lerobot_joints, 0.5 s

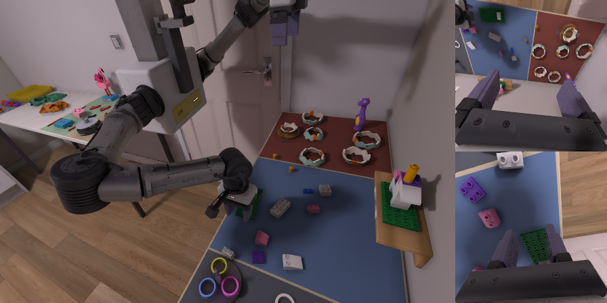R joints 103 62 -115 112 87 -79 -38, 470 -350 64, 0 -10 -100, -100 4 0, 46. L joints 126 -2 -91 51 121 -111 55, 523 -46 467, 0 0 -100, 5 100 0, 94. Torso joints 311. Base. Camera 681 -679 601, -42 66 -62, 89 43 -15
{"right_j1.pos": 102.6, "right_j2.pos": 61.5, "right_j3.pos": -115.1, "right_j4.pos": 112.0, "right_j5.pos": 86.8, "right_j6.pos": -79.3, "right_j7.pos": -37.8, "right_grip.pos": 49, "left_j1.pos": 126.1, "left_j2.pos": -1.6, "left_j3.pos": -90.5, "left_j4.pos": 50.6, "left_j5.pos": 120.5, "left_j6.pos": -110.9, "left_j7.pos": 55.2, "left_grip.pos": 100, "t1.pos": 311.2, "forward.pos": 0.0, "left.pos": 0.0, "turn_left.pos": 0.0}

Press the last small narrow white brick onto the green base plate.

{"right_j1.pos": 103.5, "right_j2.pos": 67.3, "right_j3.pos": -118.7, "right_j4.pos": 104.4, "right_j5.pos": 83.7, "right_j6.pos": -79.9, "right_j7.pos": -44.3, "right_grip.pos": 49, "left_j1.pos": 126.1, "left_j2.pos": -1.6, "left_j3.pos": -90.6, "left_j4.pos": 50.6, "left_j5.pos": 120.5, "left_j6.pos": -110.9, "left_j7.pos": 55.2, "left_grip.pos": 100, "t1.pos": 311.4, "forward.pos": 0.0, "left.pos": 0.0, "turn_left.pos": 0.0}
